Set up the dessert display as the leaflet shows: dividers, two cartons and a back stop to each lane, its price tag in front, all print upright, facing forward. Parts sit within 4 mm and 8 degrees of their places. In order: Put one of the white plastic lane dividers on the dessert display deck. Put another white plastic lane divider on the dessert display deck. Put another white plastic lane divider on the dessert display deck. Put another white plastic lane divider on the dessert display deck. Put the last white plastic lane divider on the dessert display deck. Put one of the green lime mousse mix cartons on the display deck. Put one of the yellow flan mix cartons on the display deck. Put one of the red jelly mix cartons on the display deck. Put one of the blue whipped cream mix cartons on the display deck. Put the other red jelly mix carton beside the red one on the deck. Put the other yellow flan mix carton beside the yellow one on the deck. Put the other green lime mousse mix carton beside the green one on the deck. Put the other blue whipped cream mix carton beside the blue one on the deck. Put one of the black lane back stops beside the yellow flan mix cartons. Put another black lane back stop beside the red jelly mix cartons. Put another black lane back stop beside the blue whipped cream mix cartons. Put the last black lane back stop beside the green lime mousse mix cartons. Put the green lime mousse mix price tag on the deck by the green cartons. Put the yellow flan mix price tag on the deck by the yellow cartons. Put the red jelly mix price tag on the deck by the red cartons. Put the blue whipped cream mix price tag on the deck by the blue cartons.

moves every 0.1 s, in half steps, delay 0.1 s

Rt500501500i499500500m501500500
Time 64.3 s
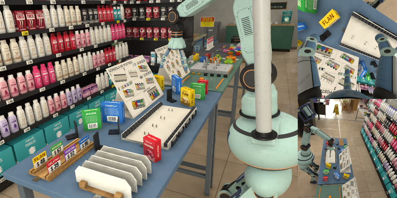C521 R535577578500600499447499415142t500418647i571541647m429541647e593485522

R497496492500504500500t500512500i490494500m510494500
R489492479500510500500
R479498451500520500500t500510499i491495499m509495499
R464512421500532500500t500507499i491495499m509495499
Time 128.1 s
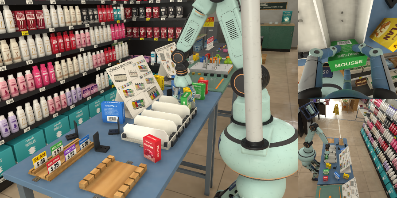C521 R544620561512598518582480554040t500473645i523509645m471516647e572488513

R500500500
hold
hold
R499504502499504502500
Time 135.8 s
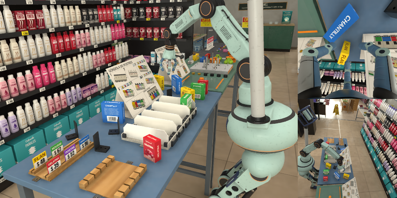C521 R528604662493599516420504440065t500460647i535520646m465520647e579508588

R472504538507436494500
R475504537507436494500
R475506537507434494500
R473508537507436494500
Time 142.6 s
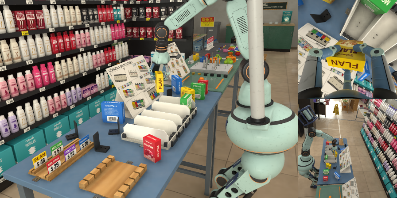C521 R514592571497598518454515412042t500472646i524511645m472517646e589487546

R501510367500524500500i494501499m510492497
R501510367499524502500
R501510365499524502500
R502512363500526500500
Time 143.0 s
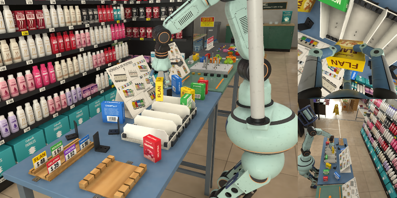C521 R514594539501598520437516424042t500472646i523512645m471516647e586488538

R500512364498526499500
R500512364497524501500
R501512367499524502500i496499498m512494496
R501512376500522500500
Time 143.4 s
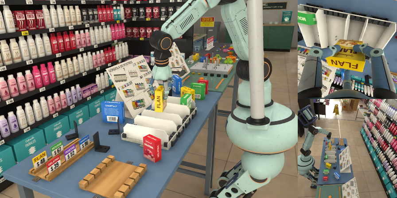C521 R514596513503598520426516435042t500472646i523512645m471516647e581490531

R501514389500520500500
R501520416499516502500
R501524449497510501500i494501499m510492496
R501514477
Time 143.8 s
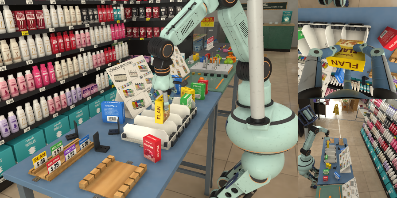C521 R514601492506598521417517446042t500472646i524511644m472517647e573496519

R500504494
R500500500
R499500502500500500500
R500500500
R506510502501502498500
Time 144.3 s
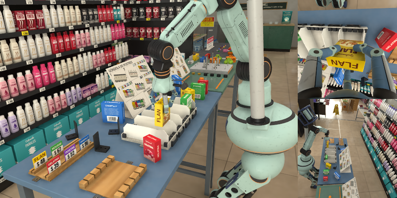C521 R514601491506598520417516447042t500472646i524511645m472517647e572496518

R511524504500502496500
R507540503
R502552501
R502556501
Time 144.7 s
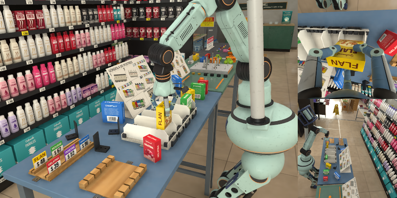C521 R515606491508598520417518447042t500472646i524511645m472517647e571497518

R503552499
R503542499
R503534499
R503520499
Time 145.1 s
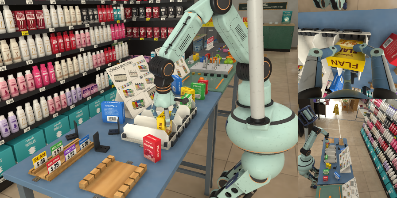C521 R516619491508598520417518447042t500472646i524511645m472517647e565502515

hold
hold
Ri494502499m509492497
R500500500
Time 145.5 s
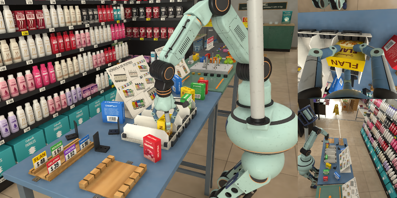C521 R516620491508598520417518447042t500472646i524511645m472516647e565502514

R500506500
R500510500t500503499i496501499m508494497
Rt500501500i499500500m503498499
R500502500502502501500t500499500i501500500m500501500
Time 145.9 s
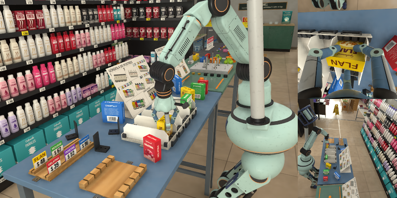C521 R516622491508598520417518447043t500472646i523512645m470516647e564503514

Rt500497500i503502500m498502500
R500500500500500500500t500495500i505503500m496502500
hold
R499500502m499501500
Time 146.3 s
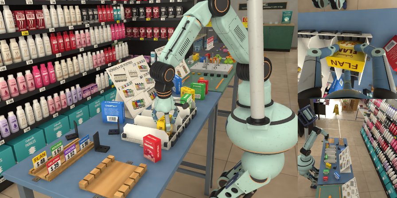C521 R516622491508598520416518448052t500467646i527514645m467518647e564503514

Rt500498500i503503501m501500500
R500498500t500498500i503503501
R500478500t500498501
R498454499i502502501
R498436499
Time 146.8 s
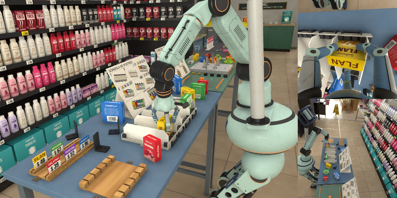C521 R516618491508598520416518448056t500464646i530517646m468519647e566501515

R499434497499506502500t500495500i504503501m497502500
R492454482500530506500
R483480467497554512500
R477498459497564514500i502501500
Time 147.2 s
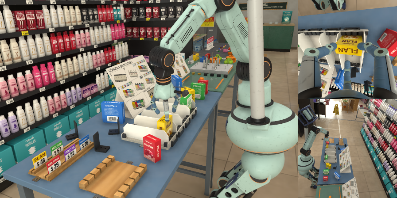C521 R515607489507598519409514461063t500460647i534519647m465520647e570498516

R477502459497568514500
R477502459497568514500
R479502460497568514500
R479504460495568513500
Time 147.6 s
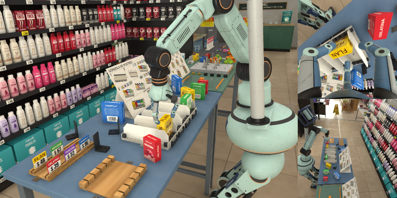C521 R509607480506599514401504510065t500459647i535520647m465520647e567501513

R479506460494568510500
R477504459494568510500
R477504459494570510500
R479504460494570509500
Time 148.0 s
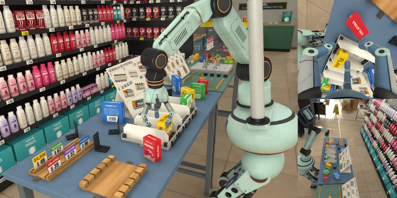C521 R505608472504600509415499552065t500459647i535520647m465520647e565504510

R479506462493568506500
R479506462493568506500
R480508462493564506500
R484514470494548504500
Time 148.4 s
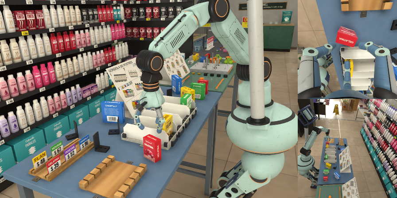C521 R500609462502600503458498591065t500459647i535520647m465520647e561508505

R490520481495532502500
R495512491497516503500
hold
hold
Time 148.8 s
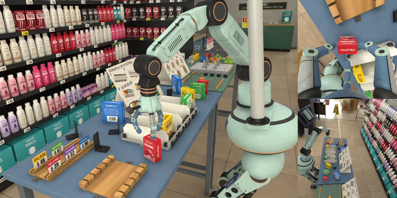C521 R498612458500600500478500598065t500459647i535520647m465520647e560510504

R502520501500498500500
R501540503
R499546502500498500500
R500542500t500506500i494497500m506497500
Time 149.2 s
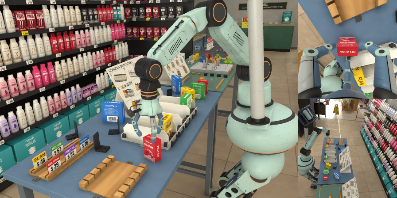C521 R498618459500600500477500597065t500459647i535520647m465520647e558512503

R502526501t500512500i489494500m511494500
R500508500t500512500i489494500m511494500
R500500500t500512500i489494500m511494500
Rt500501499i497499499m505497498
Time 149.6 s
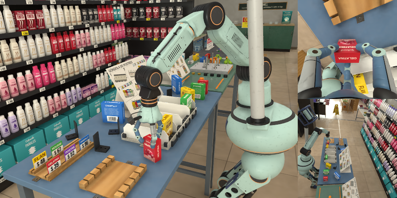C521 R498622459500600500477500597047t500469647i527515647m472517648e557514502

Rt500503497i494498496m510494495
R500496500t500504497i493499496m512492494
R500474500t500508498i490498497m514491495
R500446500i491499498m512492496
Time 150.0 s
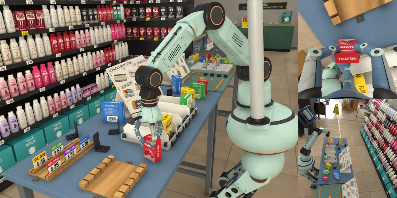C521 R498621459500600500476500597044t500470646i525512645m472516647e558513503

R500412500i491500498
R502388505501494498500
R510384523501476498500i492501498
R520396542502456501500
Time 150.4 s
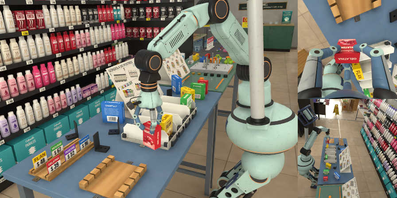C521 R498605459500600500475500597042t500473646i524512645m472516647e562507506

R529424558502442501500i491502498
R532452566503432499500
R533472569503428499500
R533484569503428499500i493496497
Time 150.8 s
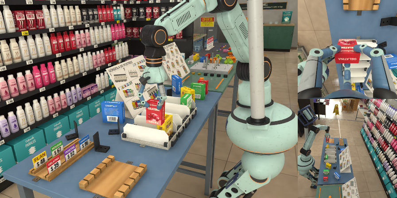C521 R504588470499600500438499579042t500473646i523513646m471516647e572497516

R533488569503428499500
R533488569503430499500
R535488570503428499500
R529492557503442499500i493501499
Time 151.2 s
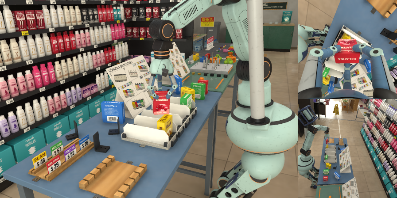C521 R512584487498600500405498530041t500473646i523510645m471516647e585489527

R514496529503470499500
hold
hold
hold
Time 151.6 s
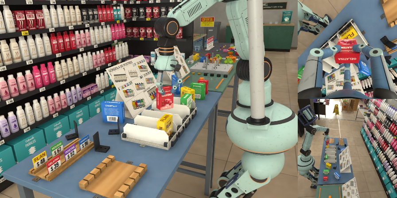C521 R515584493498600501401498510041t500473646i523510645m471516647e587488529

R497502514500488500500
R494506532502472501500
R493510551502458501500
R499514562502446501500t500505498i492502498m513491495
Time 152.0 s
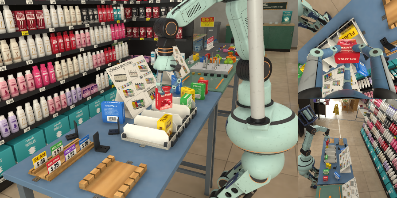C521 R514585497498600501400498496041t500473646i523510645m471516647e587487531

R523520561503440499500
R546524552503440499500
R549534539502452501500
R538542524502466501500
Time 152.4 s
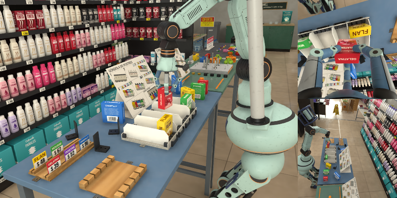C521 R521590509497600501411498454040t500474646i522511645m471516647e594485536

R522546511503482499500
R510542502
R503524499
hold
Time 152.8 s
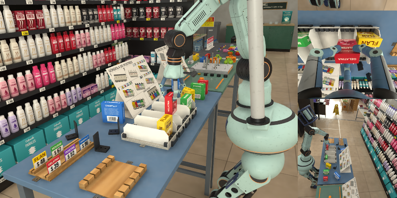C521 R525598511497600502417499444040t500474646i522511645m471516647e592485535

R502500501
hold
R500502500
R500514500498500499500
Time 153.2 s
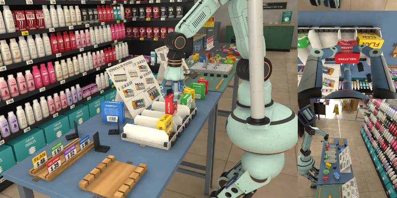C521 R525599511497600502417499445040t500474646i522511645m471516647e592486535

R501532498
R501548498498500499500
R500554500
R500554500i493502498
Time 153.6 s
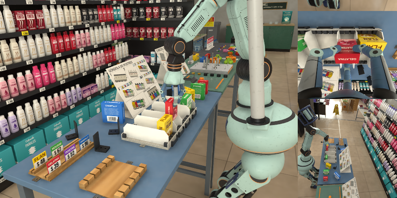C521 R525607511498600501417499445040t500474646i522511645m471516647e586488534

R503548499
R505540498
R505534498i494498498m514493496
R503518499
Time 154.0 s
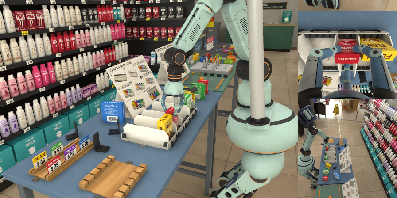C521 R526617511498600501417499445040t500474646i522511645m470516647e580490532

R500506500
hold
hold
R502504501500502504500
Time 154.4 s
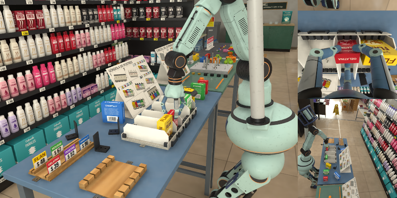C521 R526619511498600501417499445040t500474646i522510645m471517647e579491531

R502508501502506507500t500503499i494500499m510493497
Rt500501499i498500499m503498499
Rt500499500i501501500m499501500
Rt500497500i503502500m497502500
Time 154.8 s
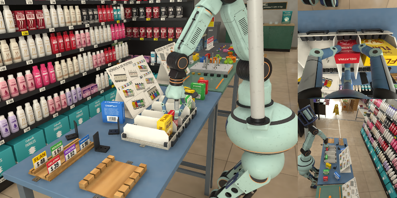C521 R526620511495600502415496447040t500474645i523509645m471517647e580490531

Rt500495500i505503500m496502499
Rt500491501i509507501m496502499
Ri506507501m499500499
Ri504505501m501499500
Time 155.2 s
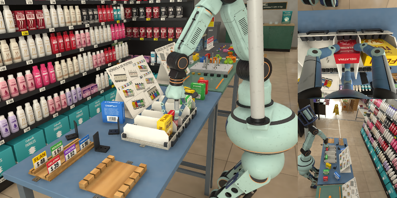C521 R526620511495600502415496447054t500466646i529514646m467520647e580491531

R500496500
R500478500
R500456504t500496500i504503500m497501500
R503448525500496500500
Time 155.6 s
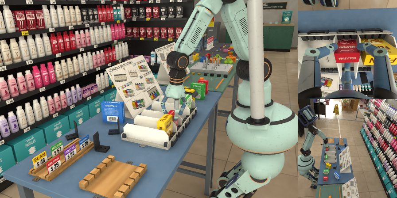C521 R526618511495600502415496447057t500464646i531517646m468519647e581490532

R507454554500492500500t500496500
R510472590501488498500m499501500
R514486617501484496500
R516494629503482497500
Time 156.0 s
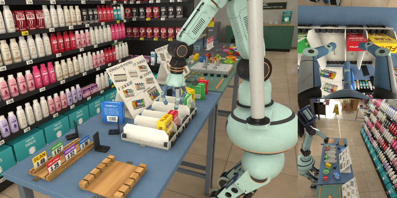C521 R528608525495600501419496441065t500459646i535520646m465520647e592486539

R517496631503482499500
R518498634503482499500
R517496631503482497500
R517496631503482497500
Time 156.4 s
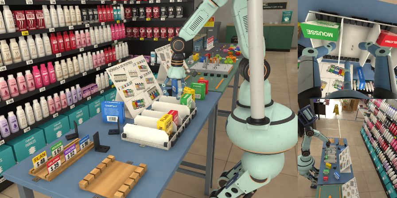C521 R532607554495600500428497430065t500459646i535520646m465520647e596485544

R517498631503482497500
R516498633503482497500
R517498631503482497500
R517498631503482497500
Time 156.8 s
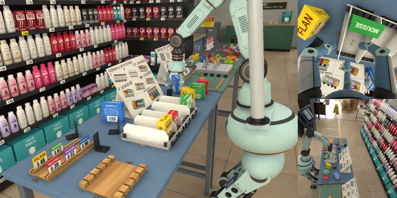C521 R536606581497600500438498421065t500459646i535520646m465520647e593487551

R518498634503482497500
R517498631503484499500
R517498631503482499500
R517498631503482497500
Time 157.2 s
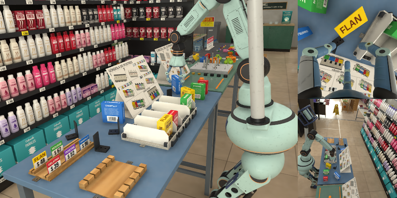C521 R540605610497600499449498414065t500459646i535520646m465520647e589491563

R517498631501482496500
R517498631501482498500
R517500631503484499500
R516502624503484499500
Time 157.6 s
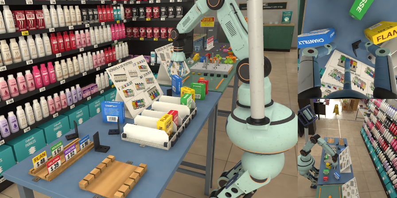C521 R543605634499600499460499408065t500459646i535520646m465520647e586497574

R513504610503484499500
R509512581503488499500
R506518550503494499500
R504514523
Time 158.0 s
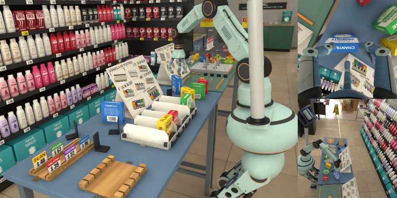C521 R547606659499600499471499404065t500459646i535520646m465520647e584509590

hold
hold
hold
R494516498
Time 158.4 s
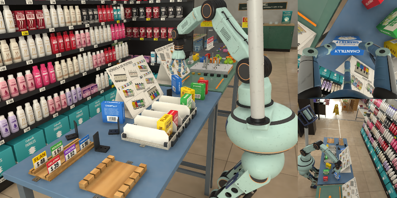C521 R547607660500600500471500404065t500459646i535520646m465520647e584509590

R491532496
R493542497
R498544499
R500544500
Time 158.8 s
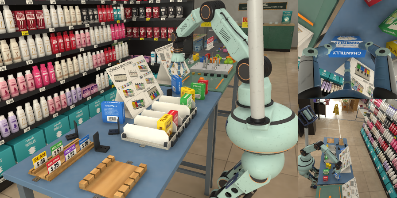C521 R546614660500600500471500404065t500459646i535520646m465520647e582512592

R500538500t500505500i495498500m505497500
R500522500t500511500i490494500m511494500
Rt500512500i490494500m511494500
Rt500512500i490494500m511494500
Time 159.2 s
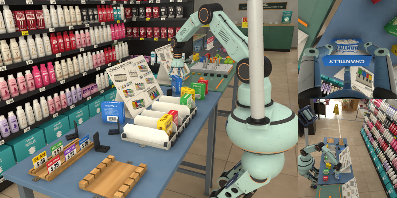C521 R546621660500600500471500404051t500466646i529517646m471517647e581514594

Rt500501500i499500500m503498499
Rt500502498i496499498m507496497
Rt500505497i493497497m511493495
Rm511494496
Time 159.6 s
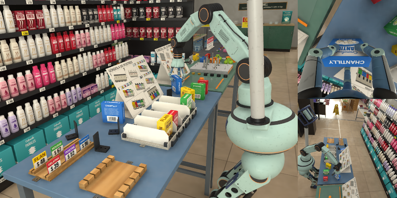C521 R546620660500600500471500404047t500469647i526514646m472516648e581514594

R500496500t500508498i492497498m512493496
R500474500
R499448497i492500498
R496420483500502500500t500505499m512492496
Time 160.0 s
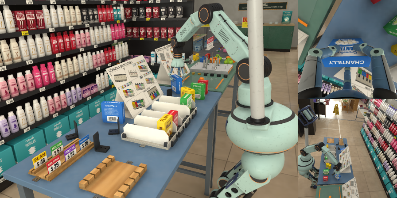C521 R546617660500600500471500404042t500472646i525511645m472517647e582512592

R489406461500506500500
R479418427500512500500
R470440396499516502500
R467460382499518502500
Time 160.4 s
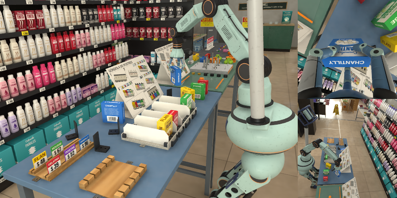C521 R543600649499600501465501406042t500472646i524511645m472516647e585500579

R467470377499520502500i492502498
R467476375498520499500
R469478376498520499500
R474478374497520501500
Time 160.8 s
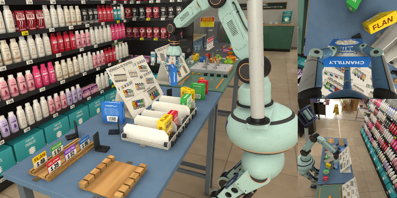C521 R535594622499600502452501412042t500472646i524512645m472517647e589491562

R479478373497520501500
R486478372499520502500
R490476372499520502500
R495476371497520503500
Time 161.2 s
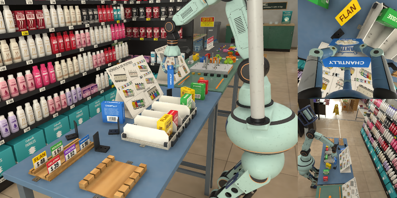C521 R531589595498600502439501421042t500472646i524512645m471517647e597485549

R500478373497518503500
R505478371497518501500
R510478371497520501500
R512480371497520501500
